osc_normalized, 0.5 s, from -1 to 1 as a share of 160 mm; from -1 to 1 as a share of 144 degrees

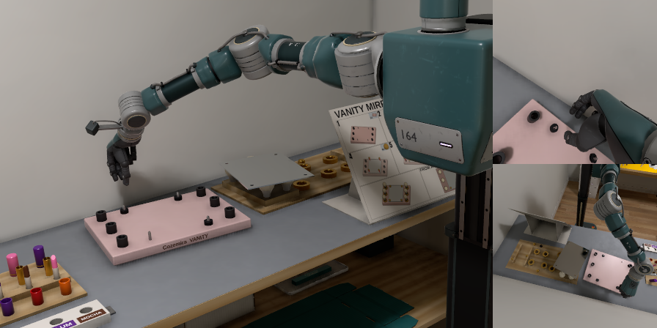R 303 -810 125, 0 0 -100, -4 -100 0, 32, tips 15 23 125, 24 71 125, 6 70 125, -10 40 66, -22 39 59. Base. Camera 907 681 677, -52 -79 -32, -82 57 -7

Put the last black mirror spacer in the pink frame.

[-0.005, 0.002, 0.316, 0.000, 0.000, 0.000, 0.33, 0.000, 0.000, 0.000, 0.000, 0.000, 0.000, 0.000, 0.000, 0.000, 0.000, 0.000, 0.000, 0.000, 0.000, 0.000, 0.000, 0.000, 0.000]
